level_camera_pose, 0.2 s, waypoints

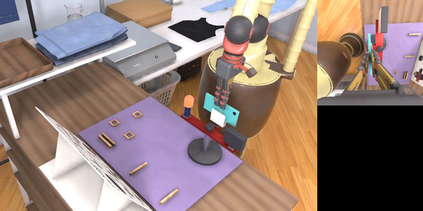R 262 682 888, 0 100 0, -73 0 -69, 7. Camera 1741, 3 62 78, 100 -5 0
R565671472500600500427500431007

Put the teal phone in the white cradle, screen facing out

R565674472500600500427500431000
